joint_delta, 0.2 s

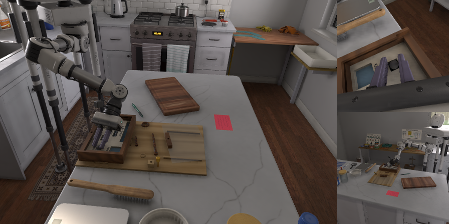R joints 54 103 -114 98 -132 85 117, 833 -251 960, 37 -73 -58, -89 -45 0, 22. Torso joints 687. Base. Camera 1512 -570 1570, -59 60 -54, 70 71 3

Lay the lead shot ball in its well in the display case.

R501502502501502500499508 B500500500
